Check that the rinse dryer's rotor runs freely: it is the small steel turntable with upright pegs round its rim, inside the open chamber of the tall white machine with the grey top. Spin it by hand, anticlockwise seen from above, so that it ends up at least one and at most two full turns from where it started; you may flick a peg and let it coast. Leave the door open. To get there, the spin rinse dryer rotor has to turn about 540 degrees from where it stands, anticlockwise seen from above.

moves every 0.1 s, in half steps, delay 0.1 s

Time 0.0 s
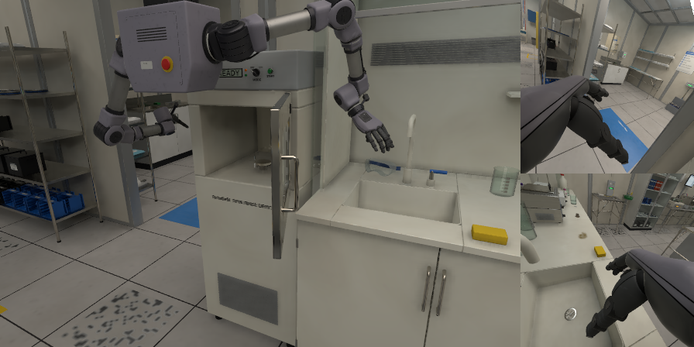C518 R609570560536592518539503408096t515488623i526605624m505606625r484606622l460602603e561457543 L385568701550554568572518433096t515512623i526395624m505394625r484394622l460398603e343556580

hold
L499504492500500502500
L497512480499500504500
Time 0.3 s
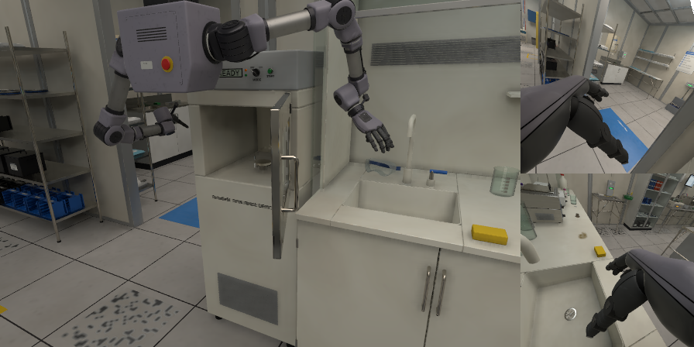C518 R609570560536592518539503408096t515488623i526605624m505606625r484606622l460602603e561457543 L385568701550554568572518433096t515512623i526395624m505394625r484394622l460398603e343556580

L495524460497500508500
L490536443496500513500
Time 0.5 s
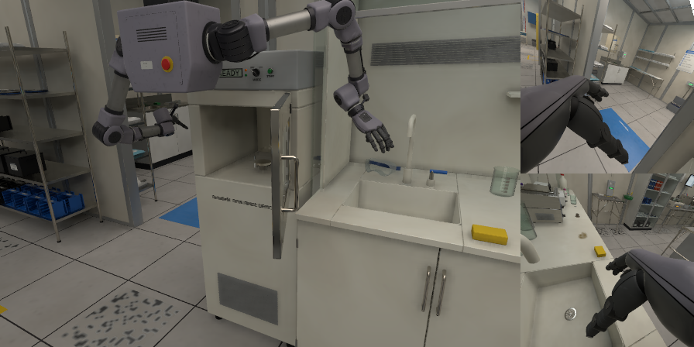C518 R609570560536592518539503408096t515488623i526605624m505606625r484606622l460602603e561457543 L385570698549555568571519433096t515512623i526395624m505394625r484394622l460398603e342556578

L488542427494500517500
L485544415495500521500
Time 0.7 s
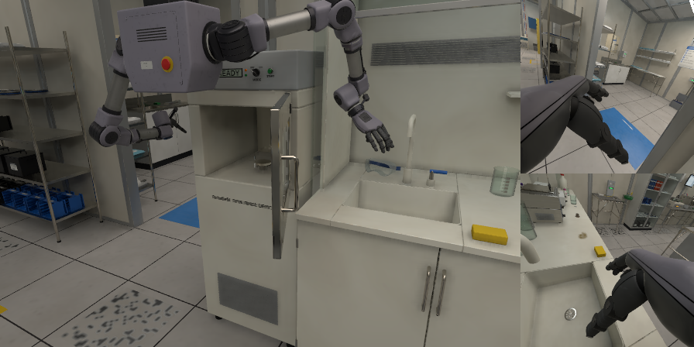C518 R609570560536592518539503408096t515488623i526605624m505606625r484606622l460602603e561457543 L384574692546559567570522433096t515512623i526395624m505394625r484394622l460398603e342555573

L482546410493500523500
L482546408493502523500
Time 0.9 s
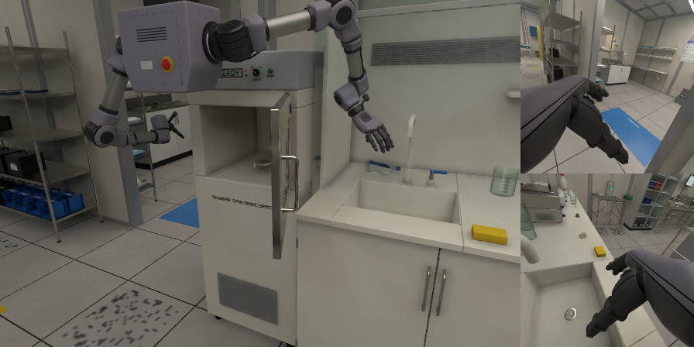C518 R609570560536592518539503408096t515488623i526605624m505606625r484606622l460602603e561457543 L382579682540564566569527432096t515512623i526395624m505394625r484394622l460398603e341554565

L482542410493502525500
L480540408493502525500
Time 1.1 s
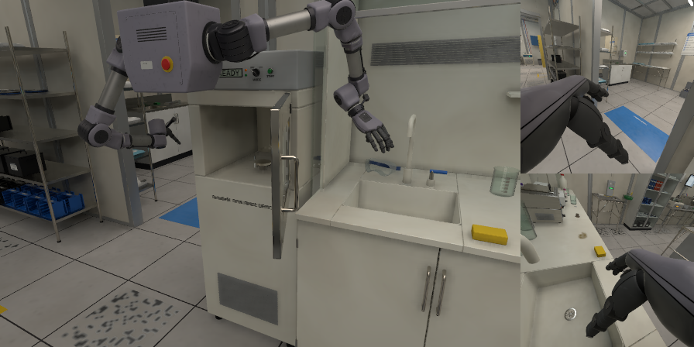C518 R609570560536592518539503408096t515488623i526605624m505606625r484606622l460602603e561457543 L380584672535569564566531431096t515512623i526395624m505394625r484394622l460398603e340552557

L480540408494502527500
L481540406492504529500
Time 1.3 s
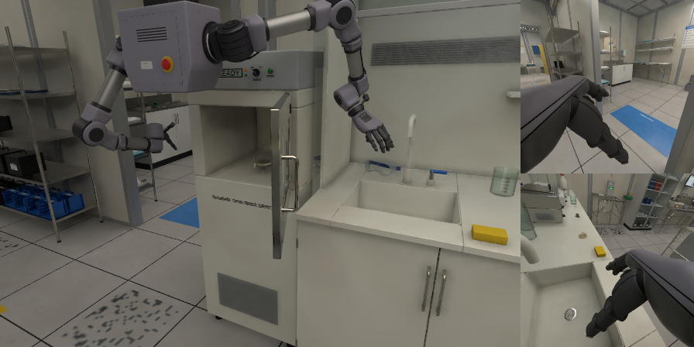C518 R609570560536592518539503408096t515488623i526605624m505606625r484606622l460602603e561457543 L377588663528573562562535430096t515512623i526395624m505394625r484394622l460398603e340549549

L484538407492504529500
L484538407492504529500
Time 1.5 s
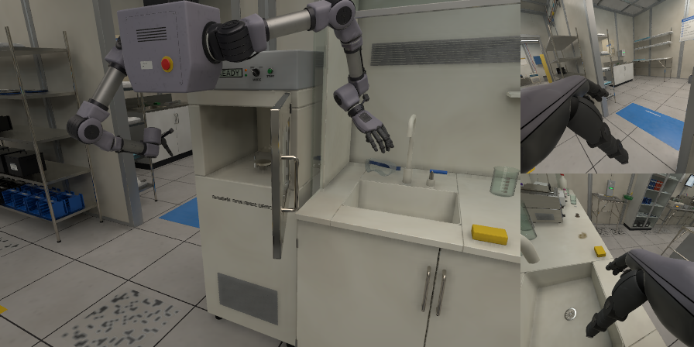C518 R609570560536592518539503408096t515488623i526605624m505606625r484606622l460602603e561457543 L375593653520578560557540428096t515512623i526395624m505394625r484394622l460398603e340546541

L486540409492506529500
L490542407490508532500
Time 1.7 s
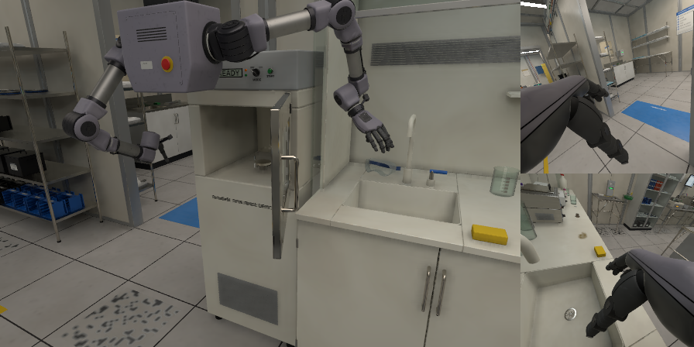C518 R609570560536592518539503408096t515488623i526605624m505606625r484606622l460602603e561457543 L373597643512581557552544427096t515512623i526395624m505394625r484394622l460398603e341542534

L492546408488510532500
L496548408488512532500
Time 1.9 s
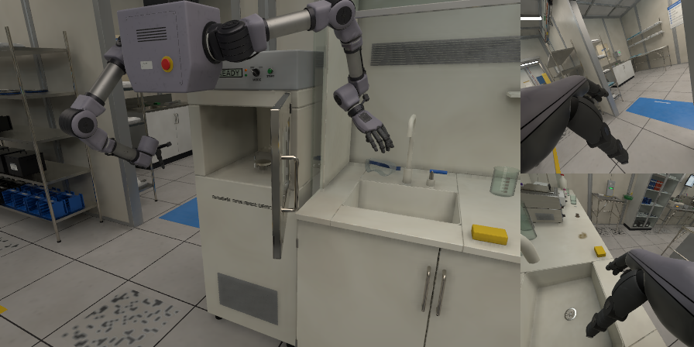C518 R609570560536592518539503408096t515488623i526605624m505606625r484606622l460602603e561457543 L372601633504584554544547424096t515512623i526395624m505394625r484394622l460398603e343539527

L499548413488512528500
L504546421489512524500
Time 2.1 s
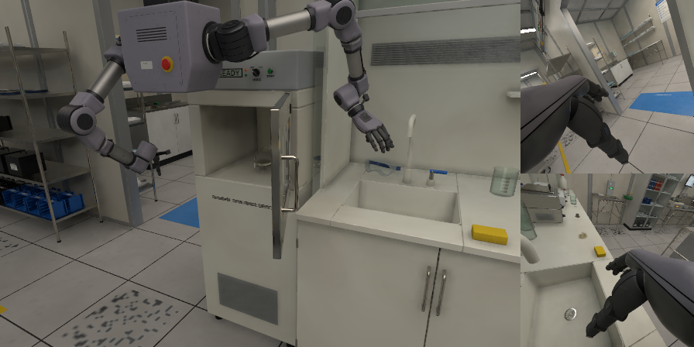C518 R609570560536592518539503408096t515488623i526605624m505606625r484606622l460602603e561457543 L371606623496586551535549420096t515512623i526395624m505394625r484394622l460398603e345535522

L506538439490510519500
L504526457492508513500
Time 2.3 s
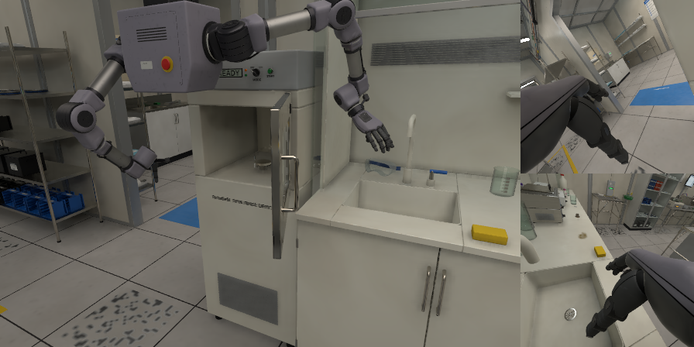C518 R609570560536592518539503408096t515488623i526605624m505606625r484606622l460602603e561457543 L371611615491587548528548417096t515512623i526395624m505394625r484394622l460398603e347533518

L503516477495504507500
hold
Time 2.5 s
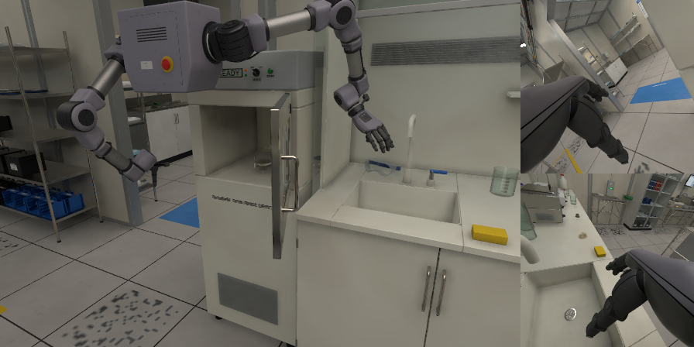C518 R609570560536592518539503408096t515488623i526605624m505606625r484606622l460602603e561457543 L372614611488588546523547415096t515512623i526395624m505394625r484394622l460398603e349532517

hold
L500498500
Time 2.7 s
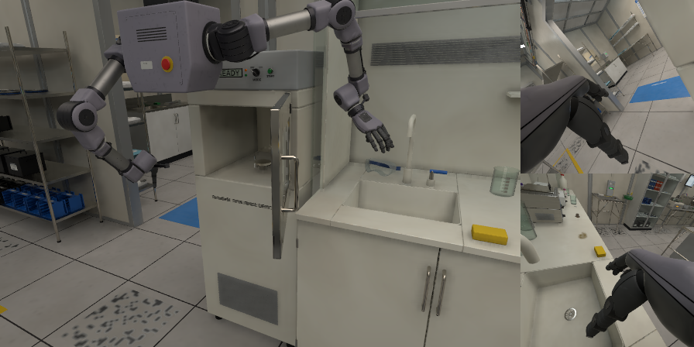C518 R609570560536592518539503408096t515488623i526605624m505606625r484606622l460602603e561457543 L372614610487588545523547415096t515512623i526395624m505394625r484394622l460398603e349532516

hold
B499499496
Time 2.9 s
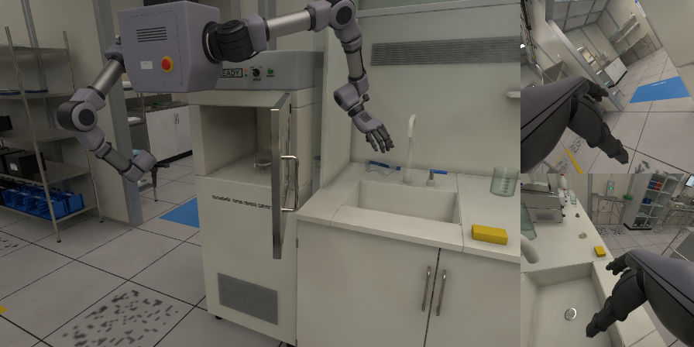C518 R609570560536592518539503408096t515488623i526605624m505606625r484606622l460602603e561457543 L372614610488588545523547415096t515512623i526395624m505394625r484394622l460398603e349532516

B497495487
B495490475
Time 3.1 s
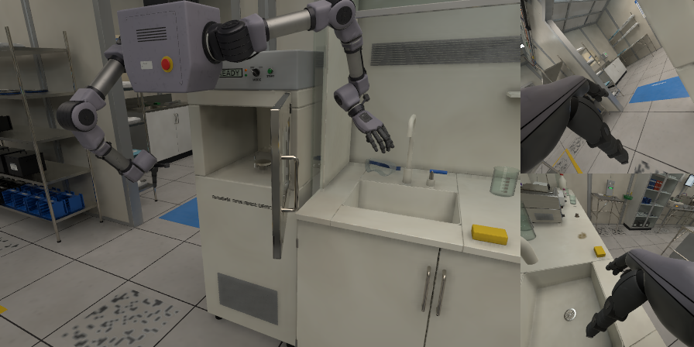C518 R609570558536592518538503408096t515488623i526605624m505606625r484606622l460602603e561457543 L372614611488588546523547415096t515512623i526395624m505394625r484394622l460398603e349532516

B492486462
B490482450
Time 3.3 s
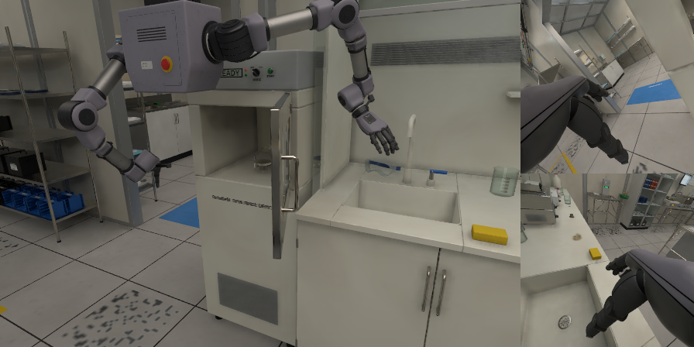C518 R611570548537592516534503406096t515488623i526605624m505606625r484606622l460602603e562457536 L377614610490588546519547414096t515512623i526395624m505394625r484394622l460398603e349532517

B487478439
B485476432
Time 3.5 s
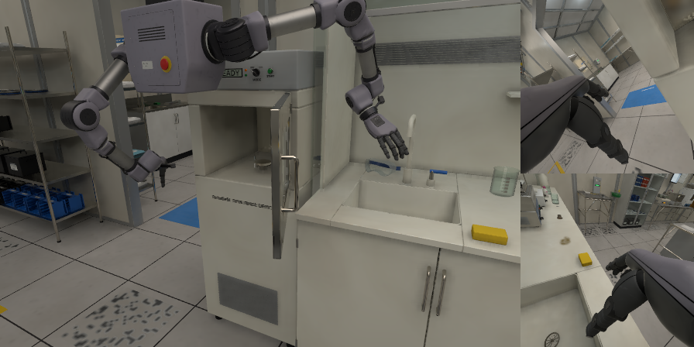C518 R614570530538592513526503404096t515488623i526605624m505606625r484606622l460602603e563457523 L385614610494588547512547413096t515512623i526395624m505394625r484394622l460398603e350532519

B483474426
B483472422
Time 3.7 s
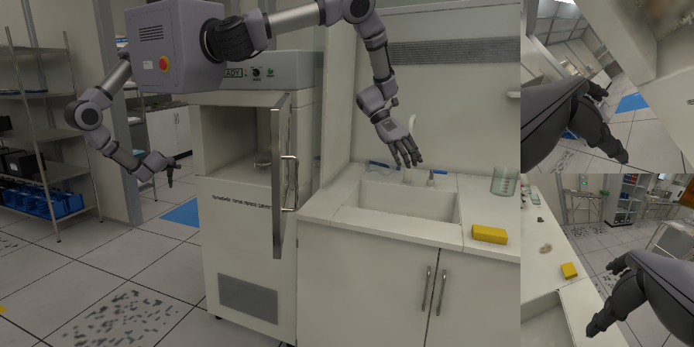C518 R615570505539592510517503401096t515488623i526605624m505606625r484606622l460602603e564457505 L395614609498588547503547412096t515512623i526395624m505394625r484394622l460398603e351532521

B483472421
B483472422
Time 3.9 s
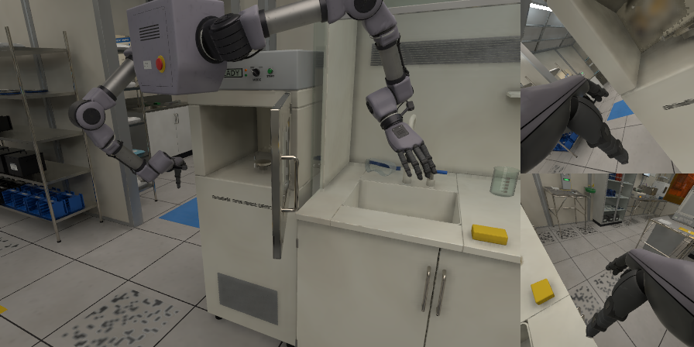C518 R613570478540592505505503400096t515488623i526605624m505606625r484606622l460602603e562457483 L407614605504588547493547412096t515512623i526395624m505394625r484394622l460398603e353532524

L498500501 B483474426
B484476431
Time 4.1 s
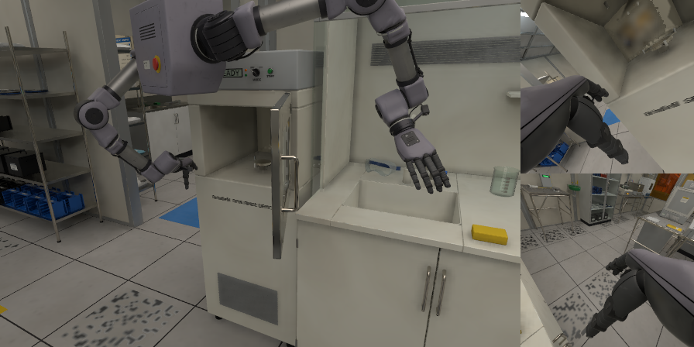C518 R608570451540592501494504400096t515488623i526605624m505606625r484606622l460602603e558457462 L418614601509588546483547413096t515512623i526395624m505394625r484394622l460398603e355532526

B487479439
B490482451
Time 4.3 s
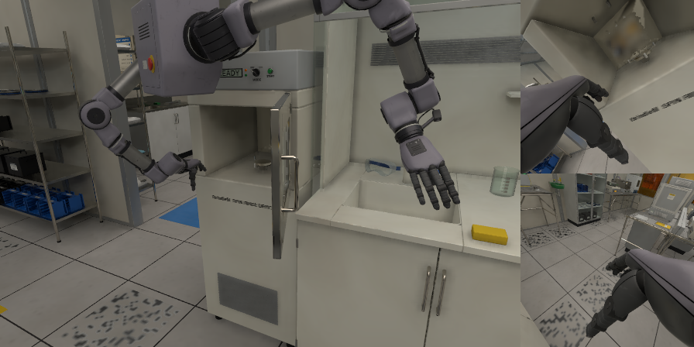C518 R601570428540592497484503401096t515488623i526605624m505606625r484606622l460602603e552457443 L427614596513588545475547415096t515512623i526395624m505394625r484394622l460398603e357532528

B492486461
B494490474
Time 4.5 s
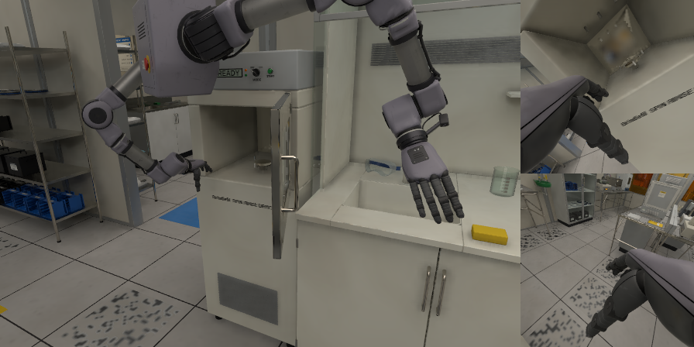C518 R595570413540592494477504403096t515488623i526605624m505606625r484606622l460602603e547457430 L433614593517588544469547417096t515512623i526395624m505394625r484394622l460398603e359532530

B497495487
hold
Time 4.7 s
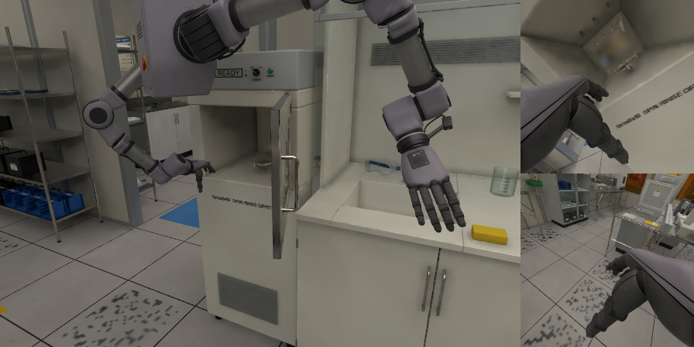C518 R592570405539592493474503404096t515488623i526605624m505606625r484606622l460602603e543457423 L435614591518588543466547418096t515512623i526395624m505394625r484394622l460398603e360532530

hold
hold
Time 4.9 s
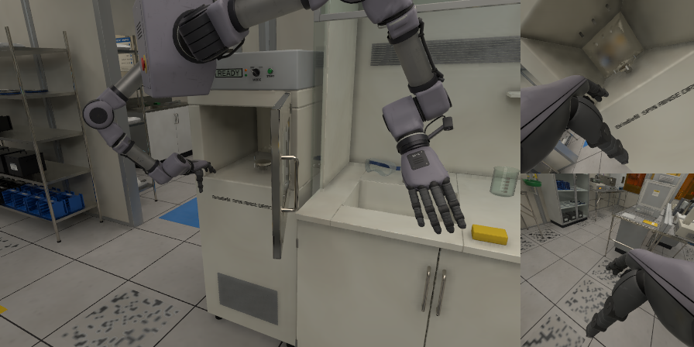C518 R592570405540592492474503404096t515488623i526605624m505606625r484606622l460602603e543457421 L436614591518588543466547419096t515512623i526395624m505394625r484394622l460398603e360532530

hold
hold
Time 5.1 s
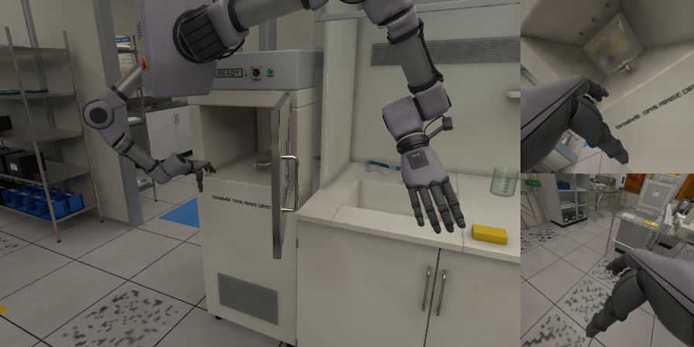C518 R592570406539592492474503404096t515488623i526605624m505606625r484606622l460602603e543457422 L435614591518588543466547418096t515512623i526395624m505394625r484394622l460398603e360532530

hold
L509496508500498500500
L519492521503496500500
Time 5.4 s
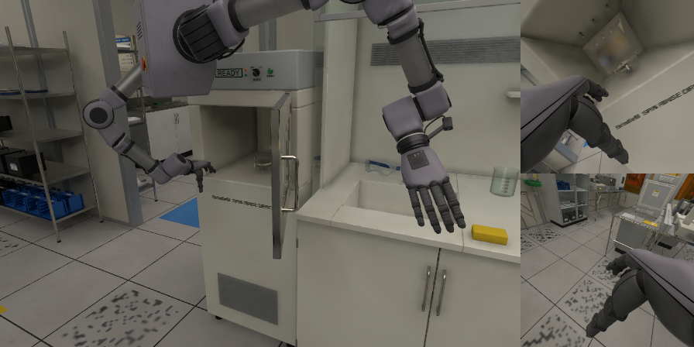C518 R592570405539592492474503404096t515488623i526605624m505606625r484606622l460602603e543457422 L435614591518588543466547418096t515512623i526395624m505394625r484394622l460398603e360532530

L534484536504496501500
L546480548504494501500
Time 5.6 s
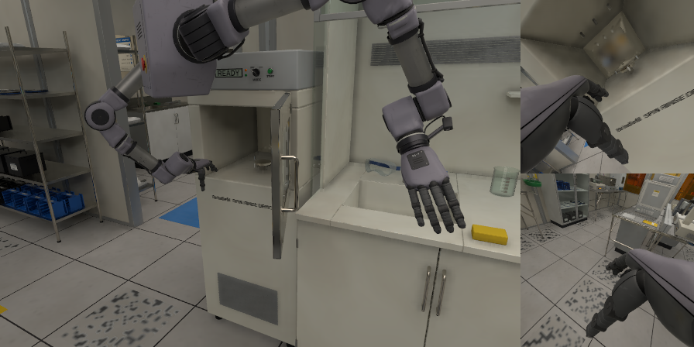C518 R592570405539592492474503404096t515488623i526605624m505606625r484606622l460602603e543457422 L438613594517588545468548418096t515512623i526395624m505394625r484394622l460398603e361533531

L556474555504494501500
L563470559501494501500
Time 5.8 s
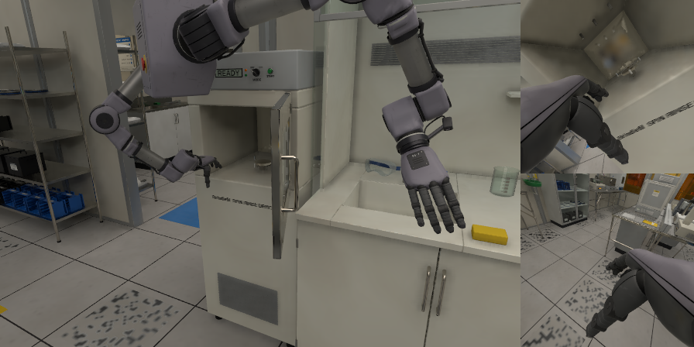C518 R592570405539592492474503404096t515488623i526605624m505606625r484606622l460602603e543457422 L443611599516587546469549418096t515512623i526395624m505394625r484394622l460398603e363536532

L567464563501494501500
L568462562500496500500
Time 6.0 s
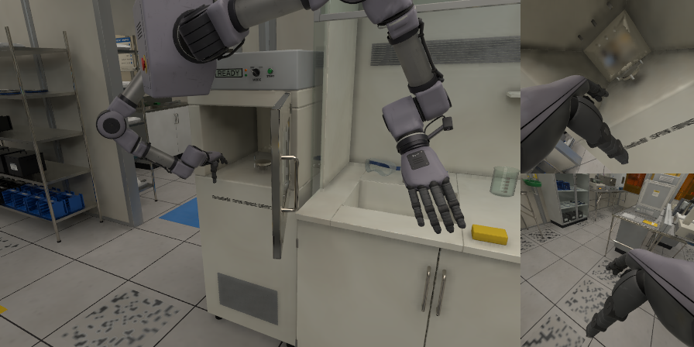C518 R592570405539592492474503404096t515488623i526605624m505606625r484606622l460602603e543457422 L450607606515587547470549418096t515512623i526395624m505394625r484394622l460398603e367541534

L570462555497498500500
L573460552496502501500
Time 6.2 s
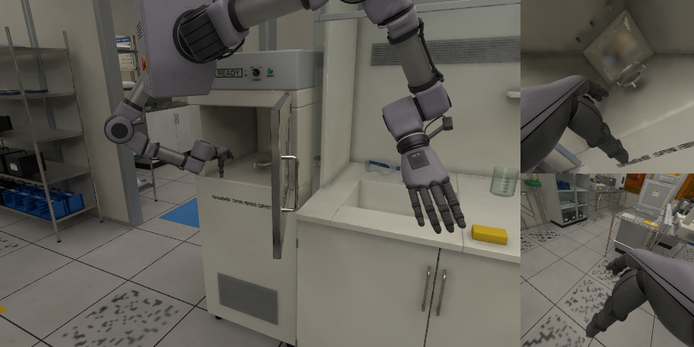C518 R592570405539592492474503404096t515488623i526605624m505606625r484606622l460602603e543457422 L457603612514587546471549417096t515512623i526395624m505394625r484394622l460398603e372546537

L568462542496504501500
L561464535497506500500
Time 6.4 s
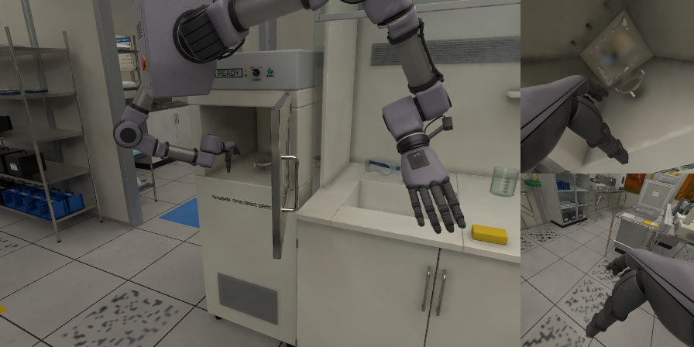C518 R592570405539592492474503404096t515488623i526605624m505606625r484606622l460602603e543457422 L465599617515588545470547417096t515512623i526395624m505394625r484394622l460398603e378550539

L544474524497504500500
L530482515499504499500
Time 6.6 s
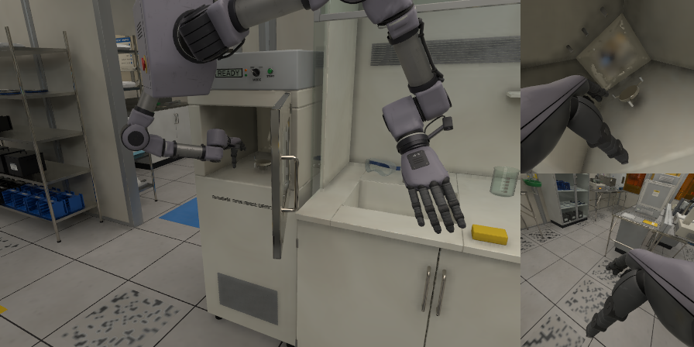C518 R592570405539592492474503404096t515488623i526605624m505606625r484606622l460602603e543457422 L471596621516589543469546417096t515512623i526395624m505394625r484394622l460398603e383554541

L516490507
hold
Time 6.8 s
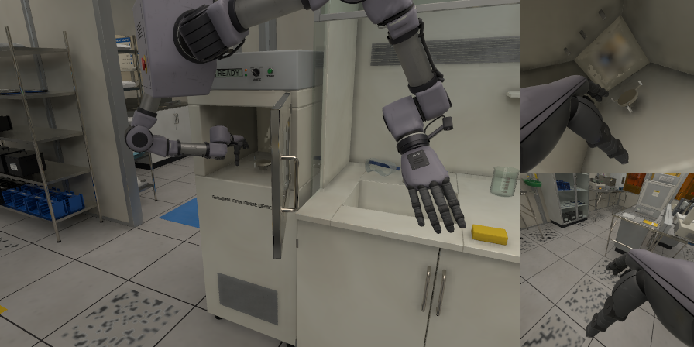C518 R592570405539592492474503404096t515488623i526605624m505606625r484606622l460602603e543457422 L474594622516589542468546417096t515512623i526395624m505394625r484394622l460398603e386555543

hold
hold
L511502511
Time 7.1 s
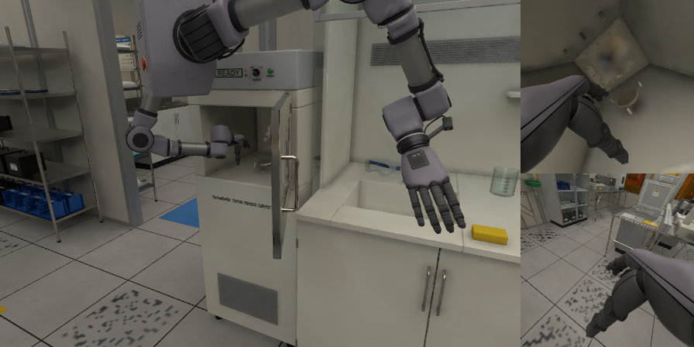C518 R592570405539592492474503404096t515488623i526605624m505606625r484606622l460602603e543457422 L474594622516589543468546417096t515512623i526395624m505394625r484394622l460398603e387556543

L526502525
L548500545
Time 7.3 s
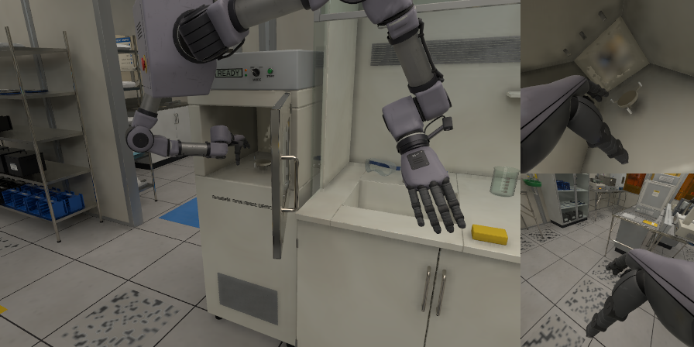C518 R591570405539592492474503404096t515488623i526605624m505606625r484606622l460602603e543457422 L474594623516589543468546417096t515512623i526395624m505394625r484394622l460398603e387556544

L561500557
L576502569
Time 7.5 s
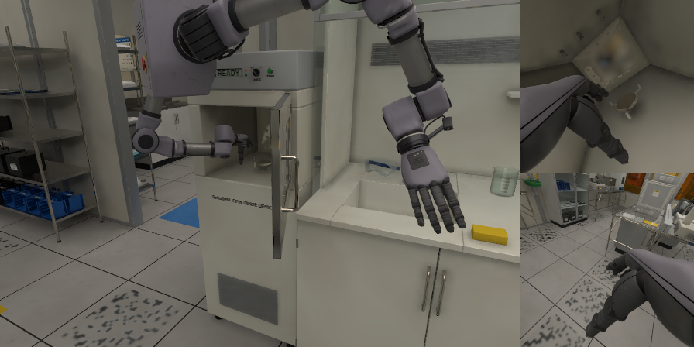C518 R592570405539592492474503404096t515488623i526605624m505606625r484606622l460602603e543457422 L479594627517589543468546417096t515512623i526395624m505394625r484394622l460398603e391559548

L581504571503500500500
L587504571
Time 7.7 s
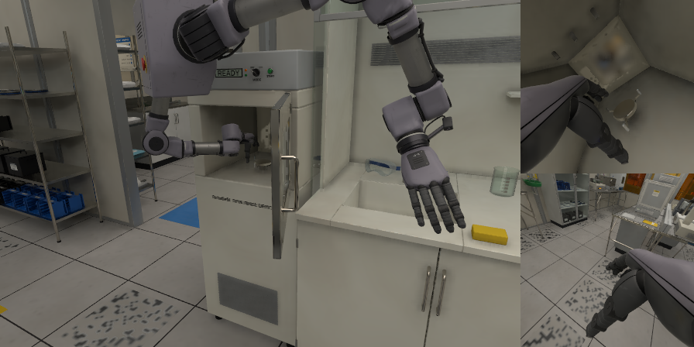C518 R592570405539592492474503404096t515488623i526605624m505606625r484606622l460602603e543457422 L487594634517589543468546417096t515512623i526395624m505394625r484394622l460398603e399562555

L587508569
L584528563501500499500
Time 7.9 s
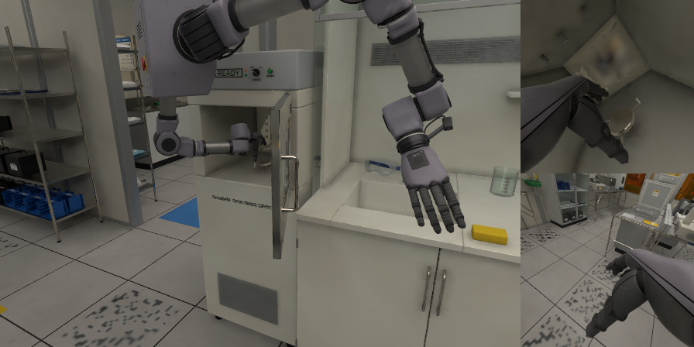C518 R592570405539592492474503404096t515488623i526605624m505606625r484606622l460602603e543457422 L496595642517588544468547417096t515512623i526395624m505394625r484394622l460398603e408564562

L580546559
L575548557503500500500
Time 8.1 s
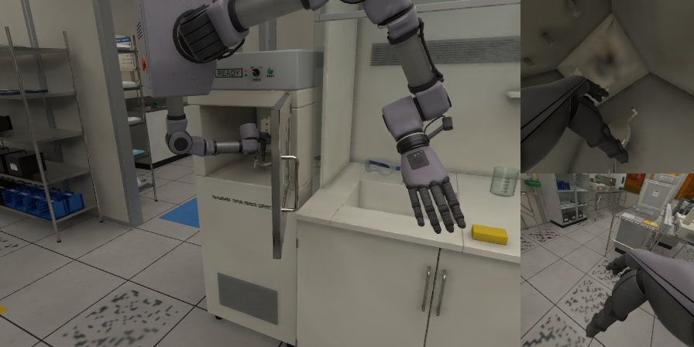C518 R592570405540592492474503404096t515488623i526605624m505606625r484606622l460602603e543457422 L505597649517588544468547418096t515512623i526395624m505394625r484394622l460398603e418564568

L573540563504500499500
L562524577
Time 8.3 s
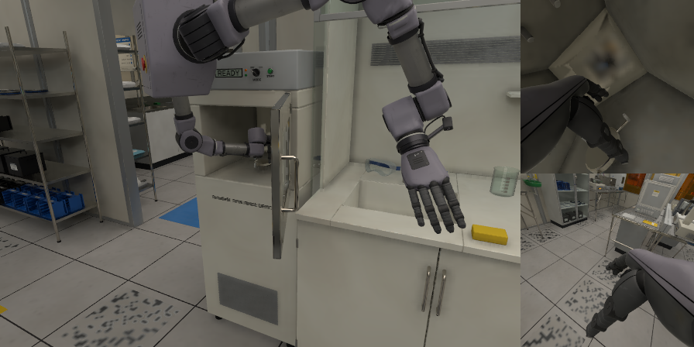C518 R592570405539592492474503404096t515488623i526605624m505606625r484606622l460602603e543457422 L513603655517588544468547418096t515512623i526395624m505394625r484394622l460398603e427563573

L542508589
L514500597501502499500
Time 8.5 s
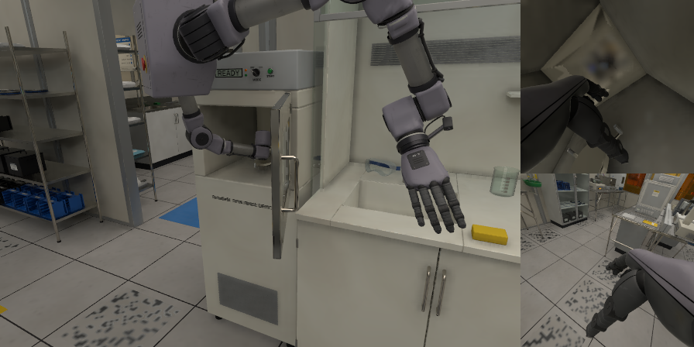C518 R592570405540592492474503404096t515488623i526605624m505606625r484606622l460602603e543457422 L520606663517587546469549418096t515512623i526395624m505394625r484394622l460398603e436561579

L487500596
L458502591501500499500
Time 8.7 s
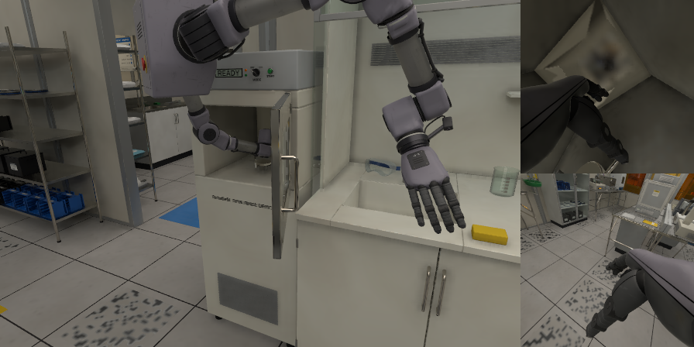C518 R592570405540592492474503404096t515488623i526605624m505606625r484606622l460602603e543457422 L522605673517587546469549419096t515512623i526395624m505394625r484394622l460398603e440558587

L438498580
L418500557501500499500
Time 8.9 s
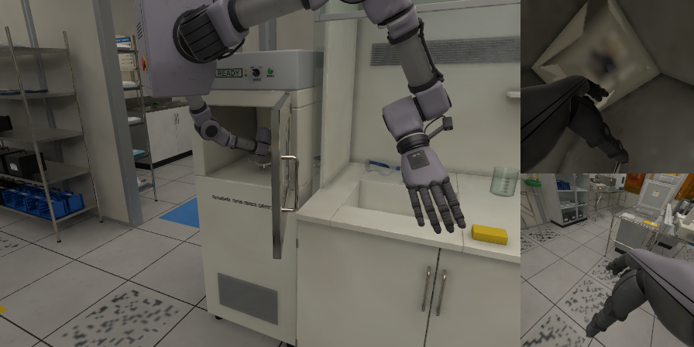C518 R592570405539592492474503404096t515488623i526605624m505606625r484606622l460602603e543457422 L519605683518587546469550419096t515512623i526395624m505394625r484394622l460398603e440555593

L406502536
L401502507500500500500
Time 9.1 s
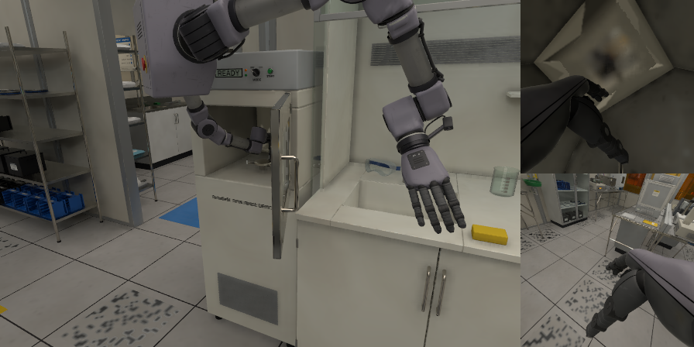C518 R592570405539592492474503404096t515488623i526605624m505606625r484606622l460602603e543457422 L510605690518587547469550419096t515512623i526395624m505394625r484394622l460398603e434555597

L401502484
L408502457499500501500
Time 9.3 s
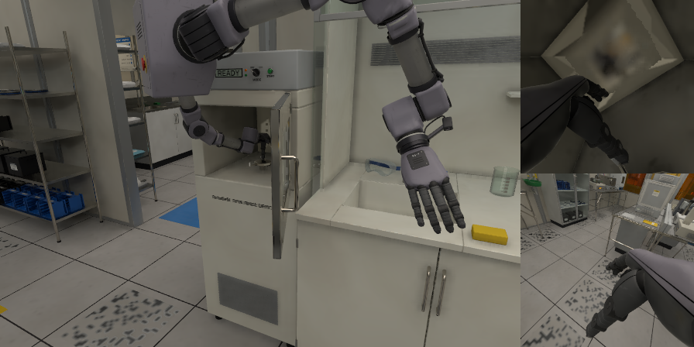C518 R592570405539592492474503404096t515488623i526605624m505606625r484606622l460602603e543457422 L500605691518587547469550419096t515512623i526395624m505394625r484394622l460398603e424555598

L426502436499500501500
L450502417499500501500
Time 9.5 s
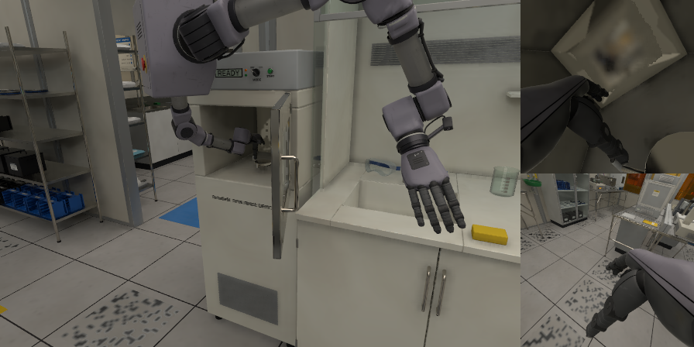C518 R591570405539592492474503404096t515488623i526605624m505606625r484606622l460602603e543457422 L490606687518587546469549419096t515512623i526395624m505394625r484394622l460398603e412556596

L469502406499500501500
L499502404
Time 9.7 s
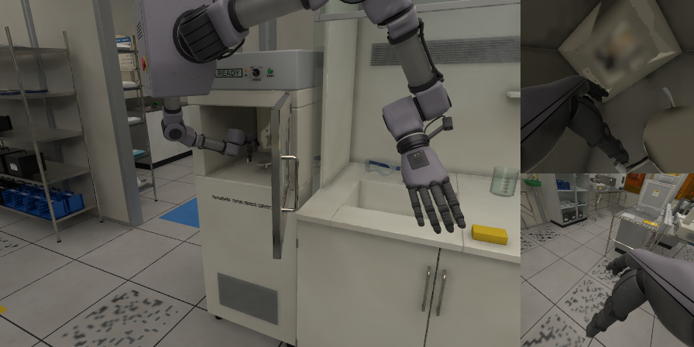C518 R592570405539592492474503404096t515488623i526605624m505606625r484606622l460602603e543457422 L484606679518587546468549419096t515512623i526395624m505394625r484394622l460398603e403556592

L525502404497500500500
L552502413
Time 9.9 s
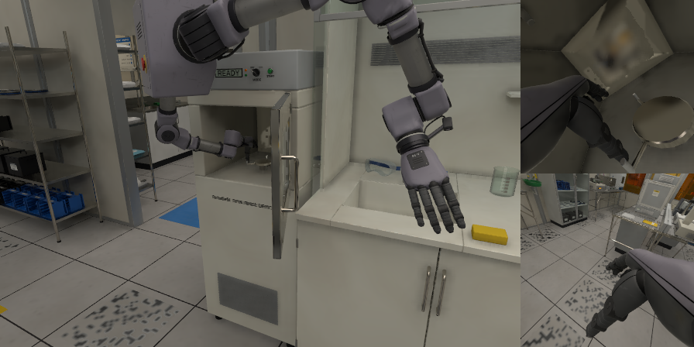C518 R591570405539592492474503404096t515488623i526605624m505606625r484606622l460602603e543457422 L483606668517587545468549419096t515512623i526395624m505394625r484394622l460398603e399557585

L571500427499500501500
L589500453
